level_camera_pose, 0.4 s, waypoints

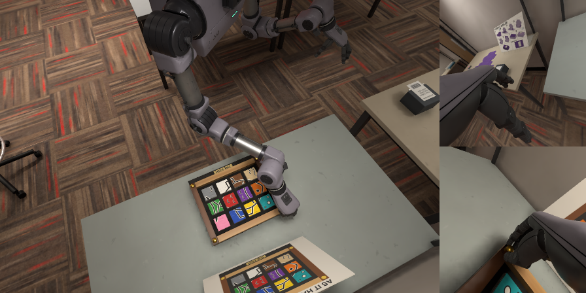R 222 979 268, 0 100 -1, 69 -1 -72, 13, tips 15 31 125, 22 59 126, 5 58 125, -11 40 66, -27 37 59. L 451 754 862, 0 100 0, -94 0 34, 96, tips 15 12 123, 26 -105 124, 5 -106 125, -16 -106 122, -40 -102 103. Base. Camera 1031, -4 87 49, 100 5 0
R555745317500600499569499428013t500500500i500500500m500500500r500500500l500500500 L613689466500600500406500534096t500500500i500500500m500500500r500500500l500500500 B500500500

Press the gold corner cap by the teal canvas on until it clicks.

R555745317500600499570500428000t500506499i500495499m500498500r500500498l500501498
